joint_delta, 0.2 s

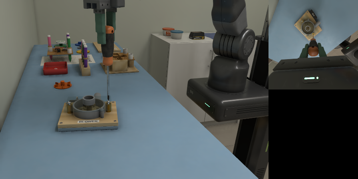R joints -25 33 65 1 82 -112, 580 174 1052, -1 1 -100, -69 -73 0, 31. Torso joints 409. Base. Camera 682 799 1172, -26 -89 -38, -96 27 3

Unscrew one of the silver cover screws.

R501497505501496778490 B500500500
